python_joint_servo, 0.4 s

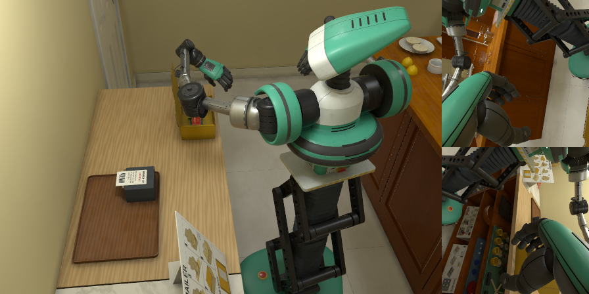R joints 61 38 -42 66 107 -109 -124, 497 -204 1123, 21 41 -89, -82 57 7, 51, tips 15 13 124, 21 79 125, 4 80 126, -13 80 122, -27 83 110. L joints 77 44 -70 63 125 -100 -131, 503 205 1124, 20 -42 -89, 83 55 -8, 53, tips 15 -13 125, 21 -80 126, 4 -81 126, -13 -81 121, -27 -83 109. Torso joints 398. Base. Camera -920 750 2126, 70 -27 -66, -36 -93 0
right.servo_j([1.072, 0.671, -0.725, 1.158, 1.871, -1.903, -2.165])
right.gripper.move(0.051)
right.move_thumb(0.015, 0.013, 0.124)
right.move_index(0.021, 0.079, 0.125)
right.move_middle(0.004, 0.080, 0.126)
right.move_ring(-0.013, 0.080, 0.122)
right.move_little(-0.027, 0.083, 0.110)
left.servo_j([1.342, 0.760, -1.229, 1.102, 2.186, -1.749, -2.284])
left.gripper.move(0.053)
left.move_thumb(0.015, -0.013, 0.125)
left.move_index(0.021, -0.080, 0.126)
left.move_middle(0.004, -0.081, 0.126)
left.move_ring(-0.013, -0.081, 0.121)
left.move_little(-0.027, -0.083, 0.109)
torso.move(0.398)
base.move(0.000, 0.000, 0.000)

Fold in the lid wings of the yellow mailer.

right.servo_j([1.074, 0.668, -0.727, 1.152, 1.870, -1.904, -2.167])
right.move_index(0.021, 0.080, 0.125)
left.servo_j([1.343, 0.756, -1.230, 1.096, 2.185, -1.750, -2.286])
base.move(0.036, -0.041, 0.129)
